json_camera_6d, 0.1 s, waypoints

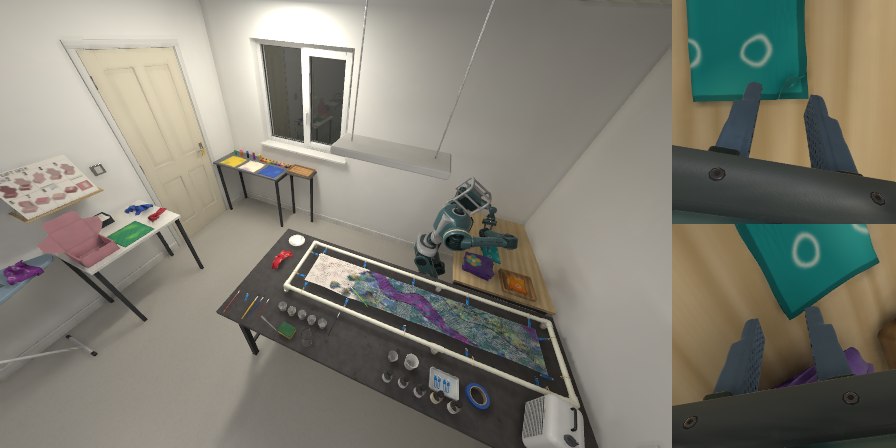R 1265 218 1905, 37 74 56, 75 11 -65, 34. L 1396 77 2079, -14 97 21, -82 -23 52, 35. Base. Camera 2221, 6 -75 -66
{"right": {"position": [1.265, 0.218, 1.905], "rotation": [0.542, -0.667, 0.511, 0.752, 0.115, -0.649], "gripper": 0.034}, "left": {"position": [1.396, 0.077, 2.079], "rotation": [-0.557, 0.103, -0.824, -0.819, -0.233, 0.524], "gripper": 0.035}, "base": [0.000, 0.000, 0.000]}

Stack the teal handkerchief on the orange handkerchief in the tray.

{"right": {"position": [1.270, 0.215, 1.908], "rotation": [0.635, -0.651, 0.416, 0.693, 0.242, -0.679], "gripper": 0.037}, "left": {"position": [1.405, 0.082, 2.068], "rotation": [-0.602, 0.088, -0.793, -0.767, -0.341, 0.544], "gripper": 0.040}, "base": [0.000, 0.000, 0.000]}
